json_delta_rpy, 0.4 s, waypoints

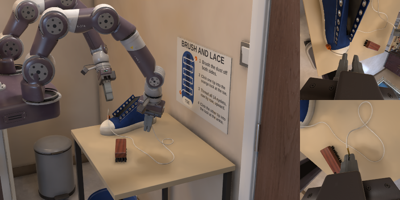R 432 -277 116, 0 25 -97, 68 -71 -19, 2. L 421 22 148, -9 -55 -83, -22 -80 56, 15. Base. Camera -353 -1557 782, 50 80 -35, 85 -53 -1

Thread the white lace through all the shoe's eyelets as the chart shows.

{"right": {"position": {"x": -21.6, "y": 49.8, "z": 1.2}, "rotation": {"roll": 4.0, "pitch": 3.7, "yaw": -10.6}, "grip": 0.00}, "left": {"position": {"x": -1.0, "y": -7.7, "z": 5.9}, "rotation": {"roll": 4.4, "pitch": 6.8, "yaw": 9.9}}, "base": {"forward": 0.1, "left": 0.2, "turn_left": 0.0}}
